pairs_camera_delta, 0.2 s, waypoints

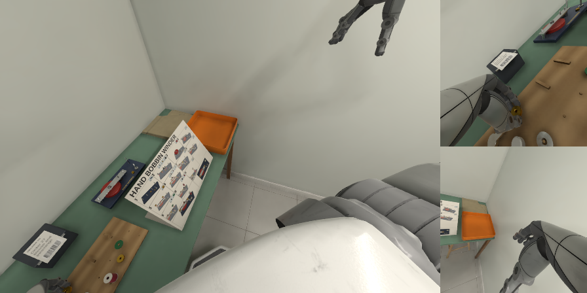R 373 -283 405, 0 66 75, -45 -67 59, 104, tips 9 -10 133, 25 112 135, 7 113 135, -11 113 131. L -534 500 503, 0 66 76, 83 42 -37, 18, tips 16 -32 134, 26 -66 136, 7 -67 135, -11 -43 65. Base. Camera 736, 0 -66 -76

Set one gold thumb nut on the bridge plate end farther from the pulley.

R: position x=+0 y=+0 z=+0 | L: position x=+0 y=-13 z=-15 grip=-15 thumb thumb_x=+1 thumb_y=-13 thumb_z=-3 index index_x=-2 index_y=+9 index_z=-3 middle middle_x=+0 middle_y=+4 middle_z=-2 ring ring_x=+0 ring_y=-1 ring_z=-2 | base forward=+0 left=+0 turn_left=+0.0
